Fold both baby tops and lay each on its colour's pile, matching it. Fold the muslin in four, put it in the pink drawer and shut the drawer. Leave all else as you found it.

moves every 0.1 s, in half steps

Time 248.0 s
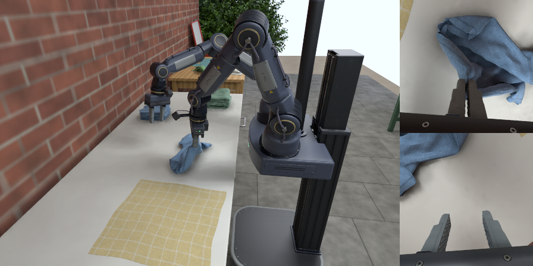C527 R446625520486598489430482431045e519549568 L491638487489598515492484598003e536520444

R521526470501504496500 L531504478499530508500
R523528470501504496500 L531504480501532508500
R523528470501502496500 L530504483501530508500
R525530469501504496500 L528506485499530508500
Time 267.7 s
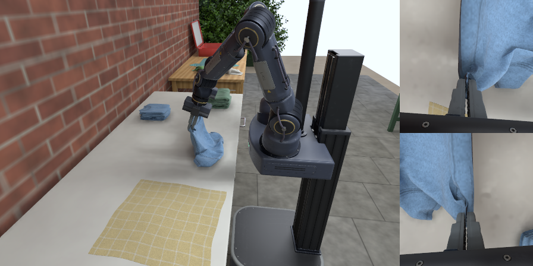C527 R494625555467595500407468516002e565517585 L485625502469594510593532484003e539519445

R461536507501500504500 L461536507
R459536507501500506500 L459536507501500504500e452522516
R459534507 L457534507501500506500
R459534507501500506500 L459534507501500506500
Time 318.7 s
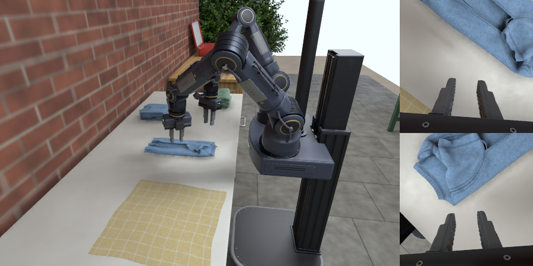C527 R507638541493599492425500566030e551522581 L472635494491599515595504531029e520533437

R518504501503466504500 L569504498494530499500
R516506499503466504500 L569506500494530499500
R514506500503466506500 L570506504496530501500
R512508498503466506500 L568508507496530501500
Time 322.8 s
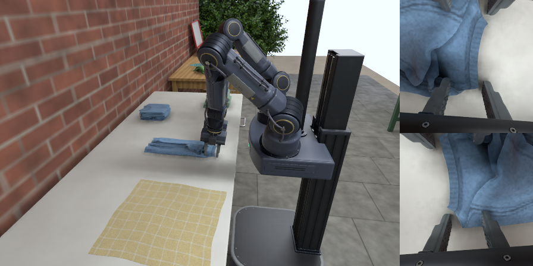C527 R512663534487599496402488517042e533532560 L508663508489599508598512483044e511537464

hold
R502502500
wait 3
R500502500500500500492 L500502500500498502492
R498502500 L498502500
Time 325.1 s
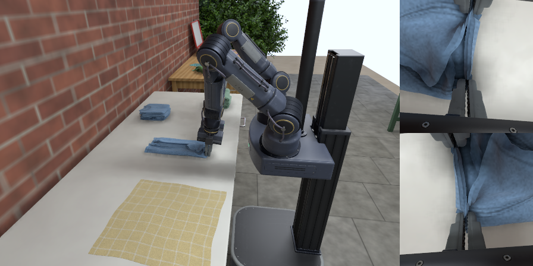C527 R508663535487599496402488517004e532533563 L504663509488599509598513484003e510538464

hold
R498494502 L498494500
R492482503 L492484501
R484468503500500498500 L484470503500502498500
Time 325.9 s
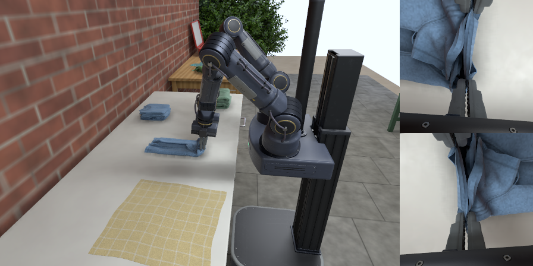C527 R502654536489599495402489517004e536531576 L499654510490599508598511483003e513536455

R471462507 L470462505499500496500
R467464508500502498500 L467464508
R466466506499502496500 L465466508500500498500
R466468506 L465468508500502498500
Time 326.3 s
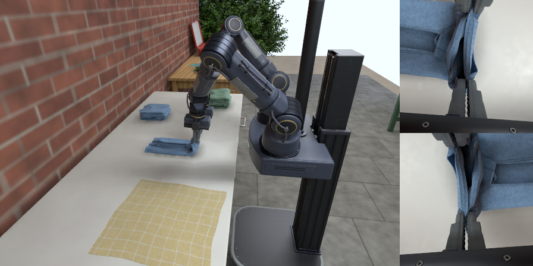C527 R494645538491600495402492518004e537531581 L491646512493599508598508483003e514536451

R465468508500500498500 L463468508499502496500
R463472508499500496500 L463472508499500496500
R459474509 L461472509499500496500
R459476509497500496500 L459476509
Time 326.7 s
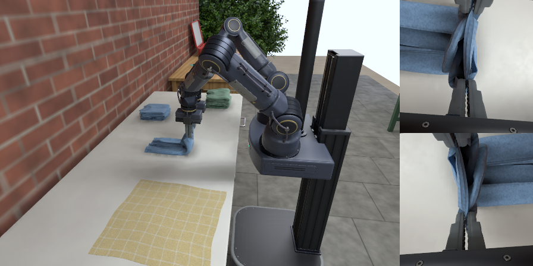C527 R486639540494600495402495518004e536533584 L482639514496600508598505482003e512537450

R459478509 L457480509499500496500
R457484509499500496500 L455486510499500496500
R457488509 L453488510499500496500
R455494510499502496500 L455494510499500496500
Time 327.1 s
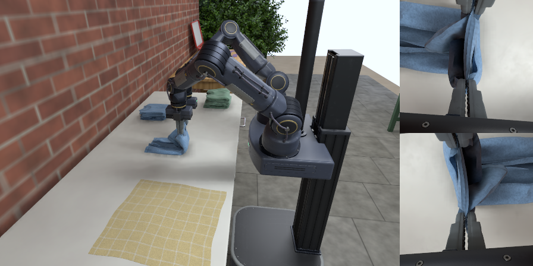C527 R478636541497600493402498518004e533536585 L474636516499600507598502482003e509541452

R455498510499502496500 L455498510499502496500
R455504510 L453502510
R455506510500500498500 L453506510499500496500
R457510511499500496500 L455512510
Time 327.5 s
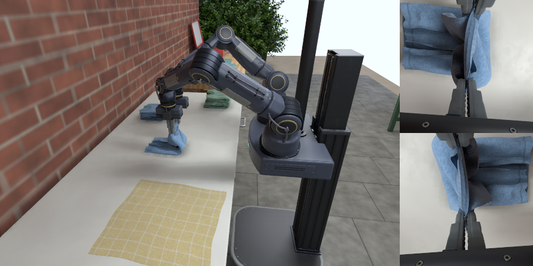C527 R467636543500600493402501518004e527542584 L462636518503600507598499481003e504548456

R457516509499500496500 L457516509499500496500
R459520509499502496500 L459520509
R461522509 L461524509499500496500
R463526508500500498500 L461526509
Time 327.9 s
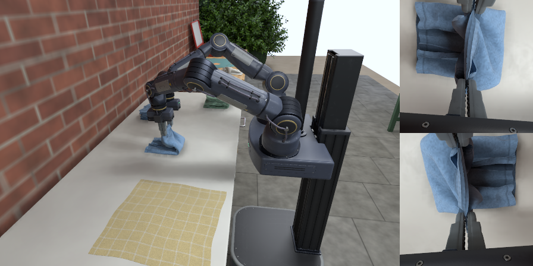C527 R457641546503600492402504519004e520551582 L453641520506600506598495481003e498556461

R465528506499500496500 L463526508498502498500
R465530506 L465530508498502498500
R467532508500500498500 L467534508499500496500
R469534507500500498500 L469536507
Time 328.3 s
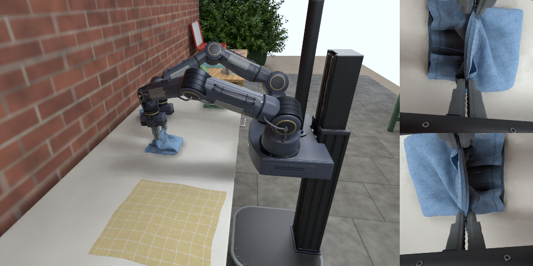C527 R450646547505600492402507519004e515560579 L445647521508600505598493480003e494566467

R473536507 L472536505500500498500
R476536504500500498500 L476534504
R483530505 L480530503
R488524502 L486524502500500500500
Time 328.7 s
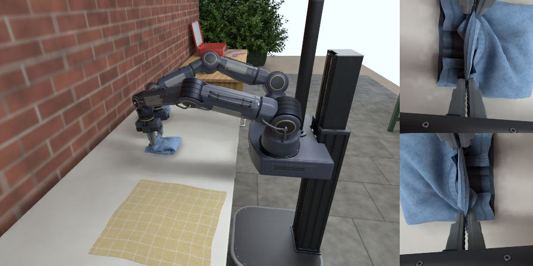C527 R444655548507599491402509519004e510570576 L439655523510599505598491480003e492574473

R492516503 L492516501
R496508501500502500500 L498508500
hold
hold
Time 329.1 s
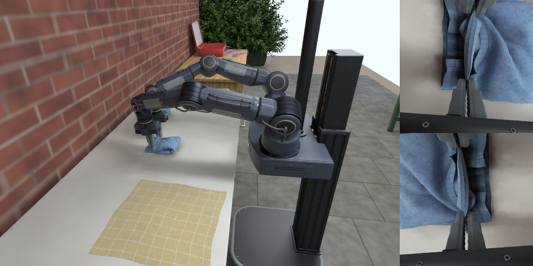C527 R442657548507599491402509519004e509573575 L437658523510599505598491480003e492577474

L502498500
hold
R498498502 L498496500
R494498503502500500500 L492494501
R492498503 L490496500
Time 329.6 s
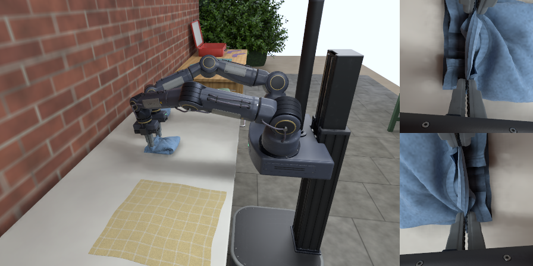C527 R442657549508599492402509520004e509574574 L436657523510599505598491481003e492578475

R492498503 L492498499
R497498505
hold
hold
hold
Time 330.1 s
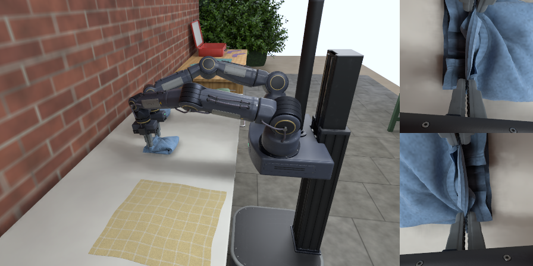C527 R440657549508599492402509520004e509575574 L435657523510599505598491480003e492579476

L502498498
R502498500500498500532 L502498498500500500533
R500498500500498502500 L501498496500500502500
R496498503501498506500 L499498496501498504500
R492498503501498508500 L494496499501498508500
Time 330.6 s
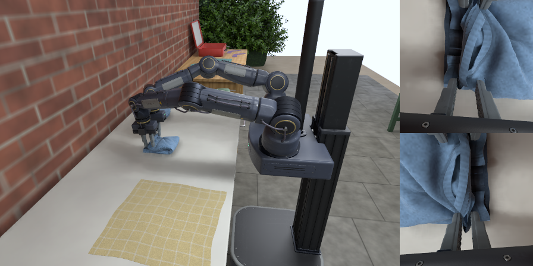C527 R439657550505600493402507518020e509575574 L434657523508600506598493481033e492579475

R488496502500500510500 L488496502502500510500
R482496503500500512500 L482496503502500512500
R475498506502500514500 L474496504502500514500
R470500505503500516500 L469498507503500516500
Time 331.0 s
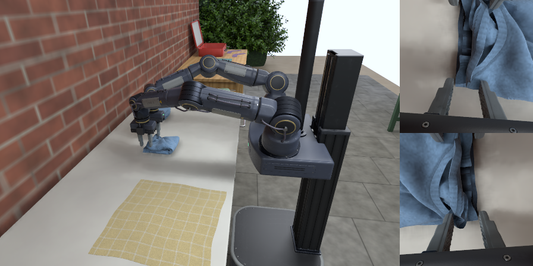C527 R435657551497600493402498518036e509574574 L429657523499600507598502481036e492577475

R468498503503500518500 L469498507503500518500e500508498
R466494506503500520500 L468496505503500520500
R468488505503500520500 L468490503503500520500
R474476504503500518500 L474476504503500518500
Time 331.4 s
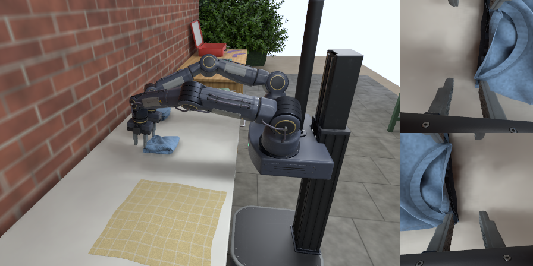C527 R427655552483598495403484518036e509573574 L422655525485599509597516481036e492577474

R487466504502500514500 L486466502502500514500
R503464508502500510500 L501464494502500510500
R516462509501500508500 L514462485501500506500
R529454513501500506500 L525452478503498506500
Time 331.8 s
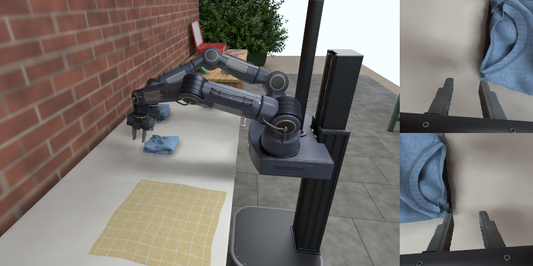C527 R428648553476597497404477517036e512565577 L422648523479597510596523482036e493570470

R541448511503498506500e532442531 L534448472503498508500
R550454508503498508500 L544454470501498508500
R557466502502498510500 L554466474501498508500
R563478501502500510500 L562478473501498508500
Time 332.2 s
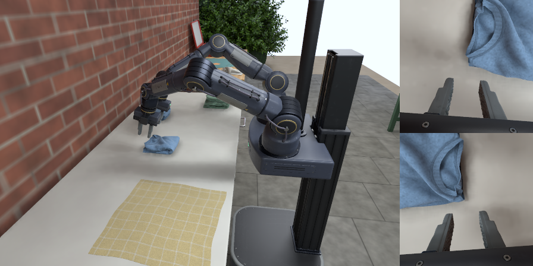C527 R439639555470595498406471516036e521551583 L432639517472595512594529484036e499555460

R568486496501500508500 L565486475501500508500
R569490490501500508500 L565490479501502508500
R569492490501500508500 L568492482501500508500e534456476
R569494490501500508500 L570494484501500508500
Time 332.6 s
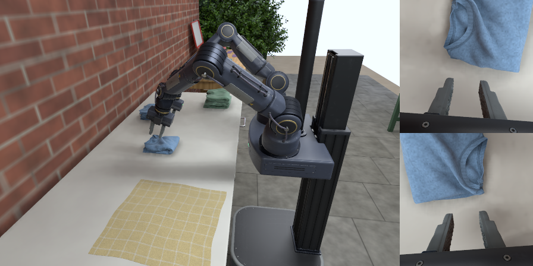C527 R453637554464593499408464516036e531538584 L446637513466593513592535484036e507543454

R569498488501500508500 L569498486501500508500
R568508482501500506500 L567508490501500508500
R561516477501500506500 L564516495501500506500
R551522477 L557522500501500504500
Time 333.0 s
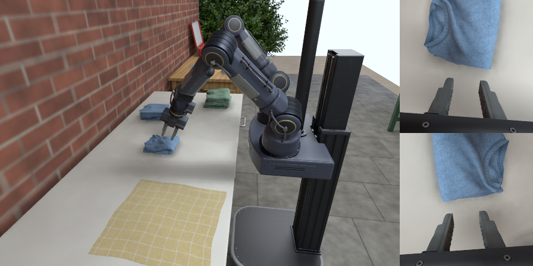C527 R467640550459591500410460515036e537530579 L460640511461591514590540484036e514534454

R543522478501500504500 L547522502501500504500
R531518482 L535518502
R522512488500498502500 L525512502
R511506496 L512506500500500500500
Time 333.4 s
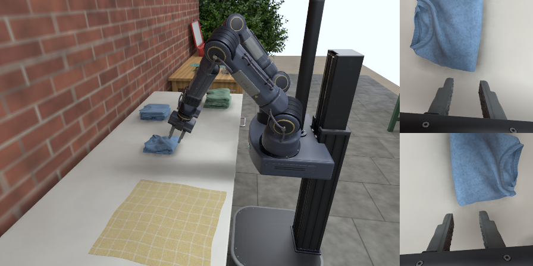C527 R472643547457590499411458515036e538528571 L466643512460591514590542485036e517532458

hold
R504500499
hold
hold
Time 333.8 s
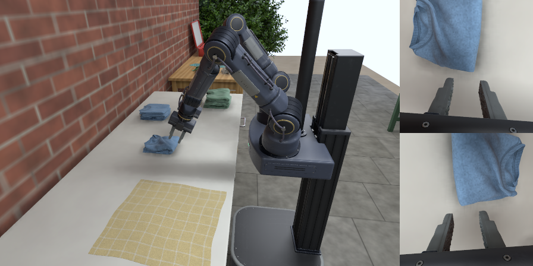C527 R473643547457591500410458515036e539528571 L466643512460591514590542484036e517532458

R495504497501502496514 L499504504499500496514
R490512491500502490500 L496512511498500490500
R488520488497502482500 L493520515497500482500
R487526486496500478500 L495526519496500478500
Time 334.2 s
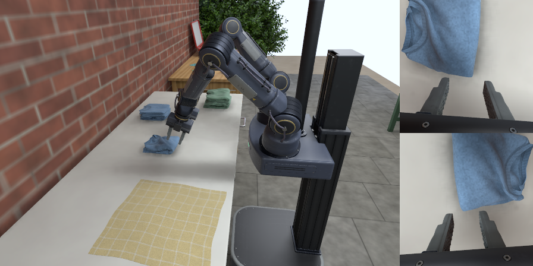C527 R471646545464593500408465516036e534532574 L465646514467593513592535484048e513536458

R490528488496500478500 L497530517496500478500
R494532489494500479500 L498532513497500480500
R497528492495500483500 L499528508497500484500
R497526496498500488500 L501526506498500488500
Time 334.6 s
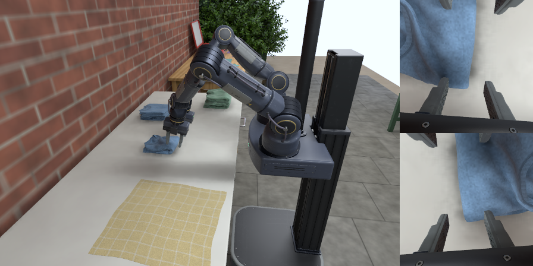C527 R469653543480598497403481517050e527541579 L464653517482598510597520483050e505545458

R499520496499500492500 L500520502499500492500
R500514498499500496500 L500514500499500494500
R502506500500500498500
hold
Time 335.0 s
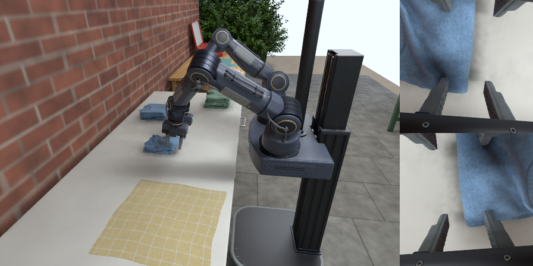C527 R468656542483599496403484517050e524544579 L464656517486599509597516483050e503548459

hold
hold
R500500500 L502500500
R500508500 L500510502
R500518502 L498518502
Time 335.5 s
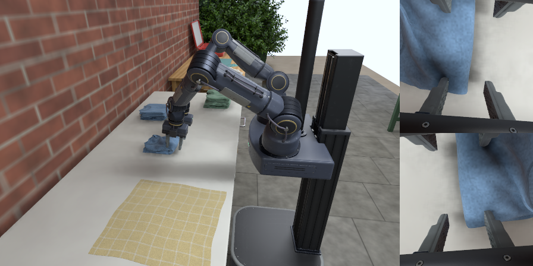C527 R468657542483598496403484517050e524545579 L464657517486599510597516483050e502549459

R500522502 L498522500
R500520500 L500522500
R500520498 L500524502
R500520500 L498522502
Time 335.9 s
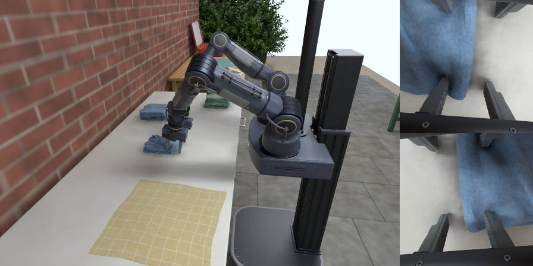C527 R468662542483599496403484517050e521547578 L463663518486598510597516483050e501552461

R498514500 L500518500
R500508500 L500512500
L500510500
hold
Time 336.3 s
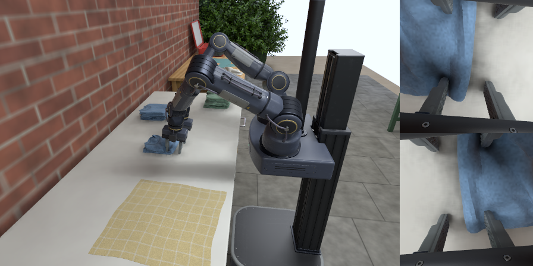C527 R468663543483599496403484517050e521549578 L463663518486599509597515483050e500553461

R500506500 L502508498
L502506498
hold
R500504500
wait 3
R500502500500500500460 L500504500500500500460
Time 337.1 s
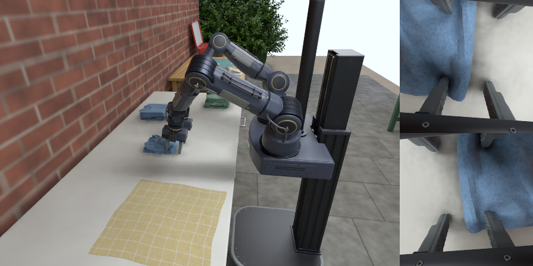C527 R468663543484599496403485517050e521549578 L463663518486599509597516483049e500553461

R496502501500500500460 L498504500500500500460
R492502501498500502460 L494504501500500502460
R492502503498500502460 L490504500
R492502503500500500471 L490504502500500502460
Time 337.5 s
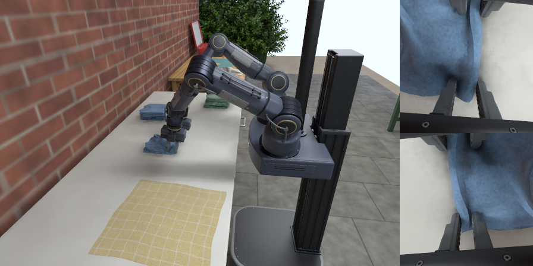C527 R466663543483598496403484517016e520549578 L461663518485598510597516483028e500553461

R492502501 L494502499500500498472
R492504501 L494504499500500498500
R494504501 L494506499
R496504503 L496506501
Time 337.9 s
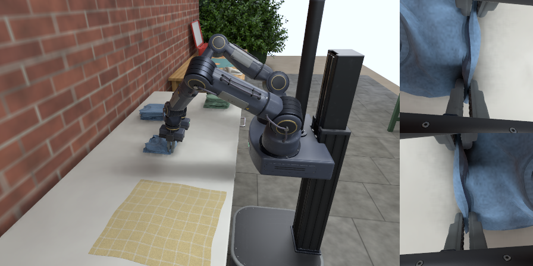C527 R464662543483599496403484517007e520550578 L460662518485598510597516483007e499554461

R496504503 L496506501
hold
hold
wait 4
R500494502501500504500 L500494498501500504500
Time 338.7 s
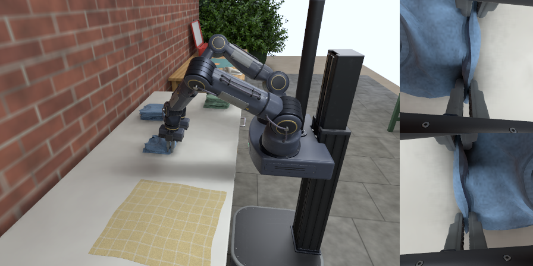C527 R463662543483599496403484517007e520551579 L459662518485598510597516483007e499555461

R498482502502500510500 L499482496502500510500
R496468503503500516500 L498468498503500516500
R496458501503500520500 L496456499503498520500
R492452501504502524500 L492452501504498522500
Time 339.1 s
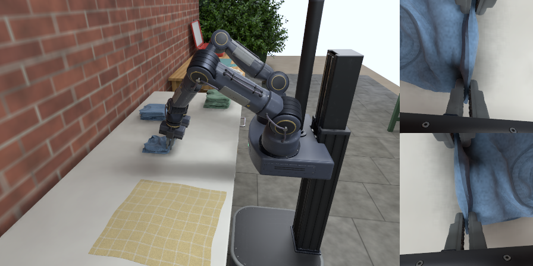C527 R462657544473596497405474516006e524544576 L458657518475596511595526484006e503548462

R488452502504502524500 L488454502504500524500
R484454503504500524500 L484456503504500524500
R483454505506500521500 L482454503504500522500
R483454505506500521500 L482452503504500522500
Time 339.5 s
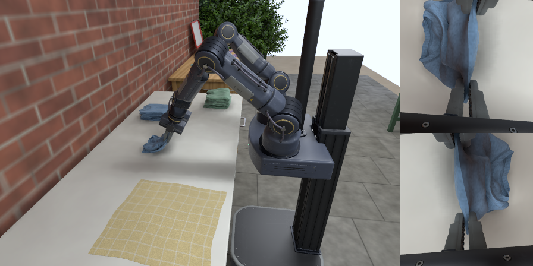C527 R459647544458591500411458516006e530535570 L455647519460591514590542485006e510539464

R484454503504500522500 L484454503503500520500
R482454503503500520500 L482454503503500520500
R482454503505500517500 L482456503501500518500
R481454505503500518500 L480454503501500518500
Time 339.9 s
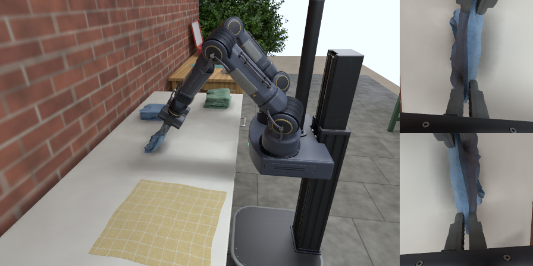C527 R455637545445584503417446514006e536529563 L451637519448584516583554486006e516533466

R481454505503500518500 L480454503503500518500
R478454504503500516500 L478454504503500518500
R480456503503500516500 L480456503503500516500
R481456505503502516500 L480454503503500516500
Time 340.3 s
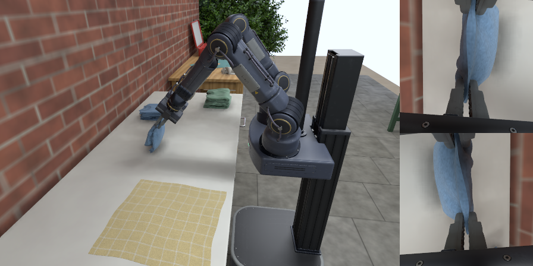C527 R450628546436577504424436513006e540526558 L446628520438577518576564487006e520529467

R482454503502500514500 L482454503502500514500
R482454503504500511500 L482454503502500512500
R483454505502500512500 L482454503502500512500
R483454505502500512500 L482456503502500512500e506494489
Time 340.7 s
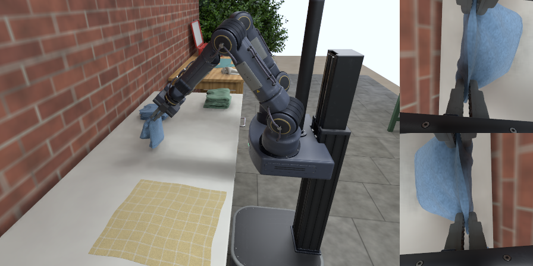C527 R446619547429571505430429512006e544523555 L442619521432571519570570488006e523527466

R482454503502500512500 L482454503502500512500
R484458503502500510500 L484458503502500510500
R488464502501500508500 L488464502501500508500
R490472502501500506500 L492472501501500506500
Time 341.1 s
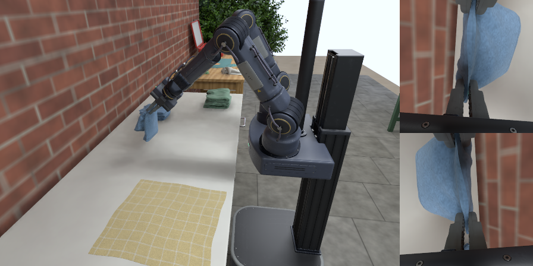C527 R443610547425566506435425511006e546522556 L438610521427566520565575489006e525525464

R494480501501500506500 L494480501501500506500
R498488502e499502508 L498488500
Re496502511
R500498502
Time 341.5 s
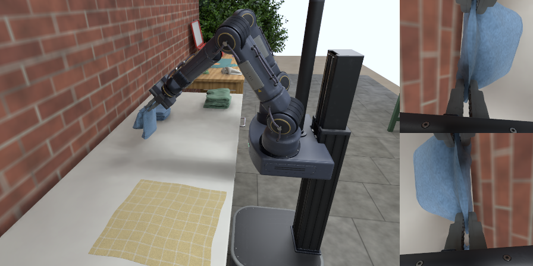C527 R442608547423564506437423511006e547521558 L437608521426564520563577489006e525525464

L502500500
hold
hold
hold
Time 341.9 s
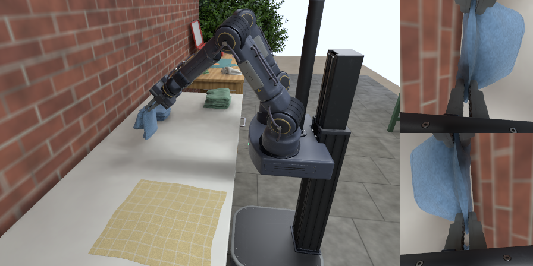C527 R441608547423564506437423511006e547521557 L437608522426564520563577489006e525525464

hold
hold
hold
hold
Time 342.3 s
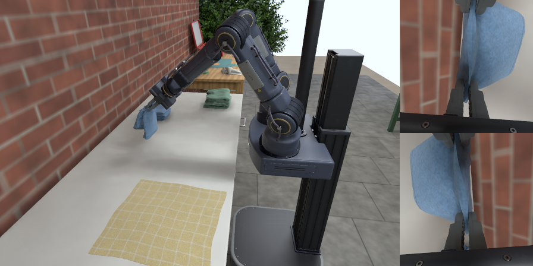C527 R441608547423564506437423511006e547521557 L437608522426564520563577489006e525525464

hold
hold
hold
hold
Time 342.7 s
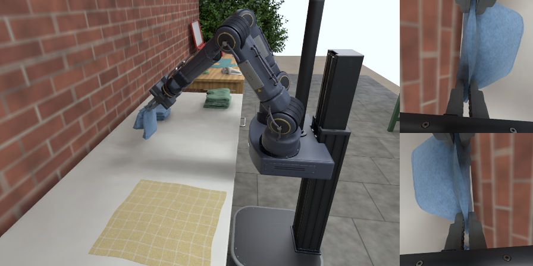C527 R441608547423564506437423511006e547521557 L437608522426564520563577489006e525525464

hold
hold
hold
hold
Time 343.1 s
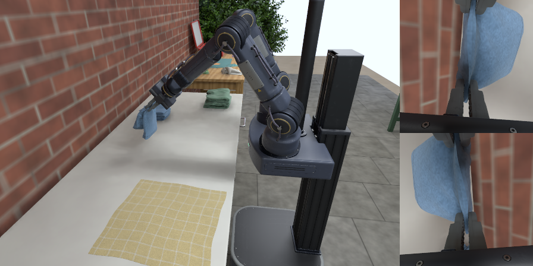C527 R441608547423564506437423511006e547521557 L437608522426564520563577489006e525525464

R498490500 L498490500
R494480501 L494480501
R490470502500500502500 L488468502501500504500
R488464502501500504500 L487464504
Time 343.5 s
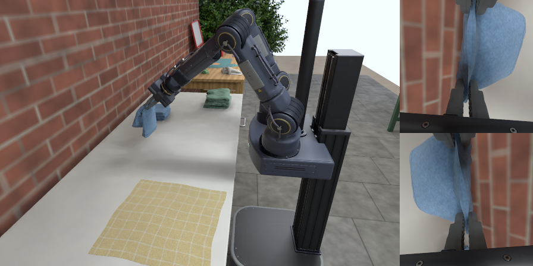C527 R440605547423564506437423511006e547521560 L436605522425564520563577489006e526524463

R488462502 L487464504501500504500
R488466502501500504500 L489468504501498504500
R492476503 L492474503
R496484501501500504500 L496482501500500502500
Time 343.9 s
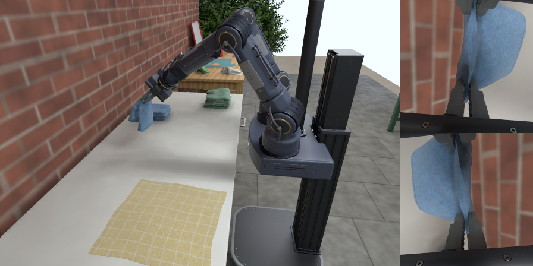C527 R437598548422562506438422511006e548521564 L433598523424562520562578490006e526524462

R498490500 L498488498
L500494500500500502500
hold
hold
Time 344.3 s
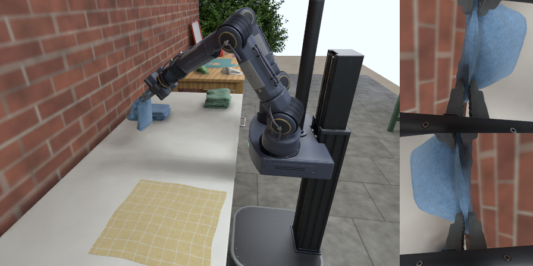C527 R437597548421561506439421510006e548521564 L432597523424562520561579490006e526524462

hold
B500496500
B500488500
B500478500
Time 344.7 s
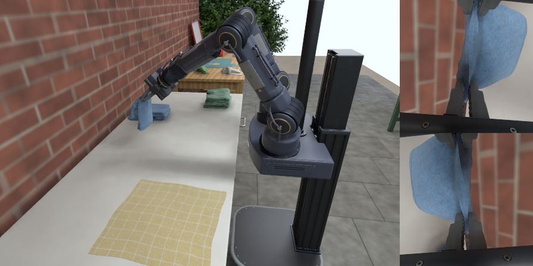C527 R437597549421562507439421510006e548521566 L432597524424562520561579490006e527524464

B500468501
B500457501
B500449501
B500443501
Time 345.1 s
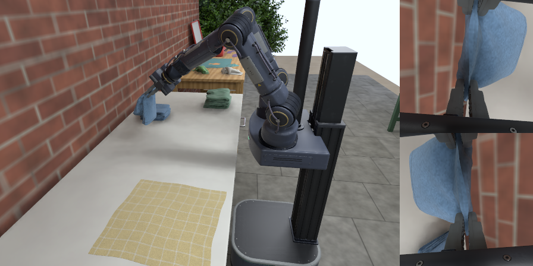C527 R440597566421561506439421510006e551521582 L435597541424562520561579490006e530524481

R502498500500500500500 B500437501
B500434501
B500432501
B500432501
